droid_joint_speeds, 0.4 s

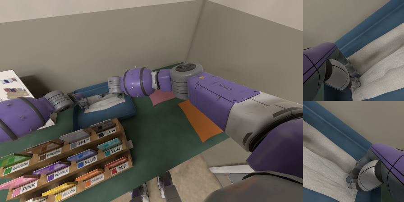R joints 90 5 -99 66 -144 57 -105, 582 78 24, 1 0 -100, 99 13 1, 0, tips 13 41 124, 22 48 125, 4 52 126, -13 48 122. L joints 85 54 -92 91 34 -48 71, 559 275 21, 0 0 -100, -99 -14 0, 0, tips 16 -40 125, 22 -53 127, 4 -51 125, -13 -48 122. Torso joints 464. Base. Head -15 55. Camera 140 -19 541, 56 -15 -82, -26 -97 0

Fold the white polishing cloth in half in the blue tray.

[0.00, 0.03, -0.01, 0.07, -0.02, 0.03, 0.04, 0.67, -0.003, -0.061, 0.009, -0.001, 0.065, 0.002, -0.001, 0.043, 0.002, 0.000, 0.043, -0.001, -0.02, 0.02, 0.01, 0.05, -0.03, -0.02, 0.03, 0.68, -0.003, 0.065, 0.008, -0.001, -0.063, 0.003, 0.000, -0.046, 0.003, 0.000, -0.038, 0.000, 0.000, 0.000, 0.000, 0.000, 0.00, 0.00]
